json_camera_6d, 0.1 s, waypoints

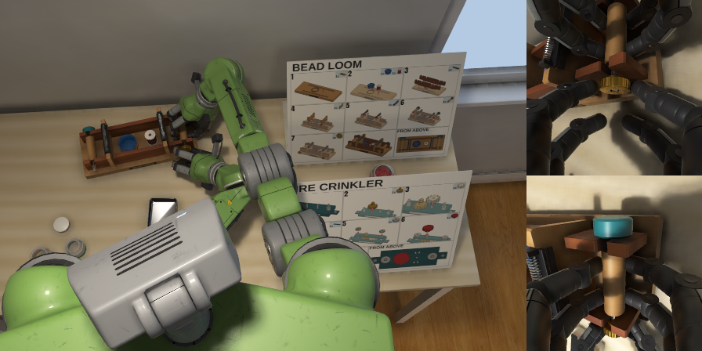R -210 -121 1580, -48 43 76, 84 0 54, 15, tips 18 -16 145, 18 16 146, -18 15 145, -18 -16 145. L -200 -47 1560, -61 -27 75, 76 6 64, 30, tips 19 23 146, 18 -23 147, -18 -15 144, -18 15 144. Base. Camera 1469, 0 -37 -93
{"right": {"position": [-0.210, -0.121, 1.580], "rotation": [-0.232, -0.904, 0.359, 0.843, -0.003, 0.537], "gripper": 0.015, "thumb": [0.018, -0.016, 0.145], "index": [0.018, 0.016, 0.146], "middle": [-0.018, 0.015, 0.145], "ring": [-0.018, -0.016, 0.145]}, "left": {"position": [-0.200, -0.047, 1.560], "rotation": [0.220, -0.960, -0.171, 0.763, 0.061, 0.643], "gripper": 0.030, "thumb": [0.019, 0.023, 0.146], "index": [0.018, -0.023, 0.147], "middle": [-0.018, -0.015, 0.144], "ring": [-0.018, 0.015, 0.144]}, "base": [0.000, 0.000, 0.000]}

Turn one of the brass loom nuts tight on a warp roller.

{"right": {"position": [-0.210, -0.118, 1.584], "rotation": [-0.229, -0.905, 0.359, 0.851, -0.007, 0.525], "gripper": 0.001, "thumb": [0.018, 0.006, 0.134], "index": [0.018, -0.012, 0.131], "middle": [-0.018, -0.012, 0.132], "ring": [-0.018, 0.013, 0.130]}, "left": {"position": [-0.196, -0.047, 1.565], "rotation": [-0.130, -0.937, -0.325, 0.970, -0.187, 0.152], "gripper": 0.029, "thumb": [0.019, 0.023, 0.147], "index": [0.018, -0.023, 0.147], "middle": [-0.018, -0.022, 0.146], "ring": [-0.018, 0.022, 0.147]}, "base": [-0.001, 0.001, 0.000]}
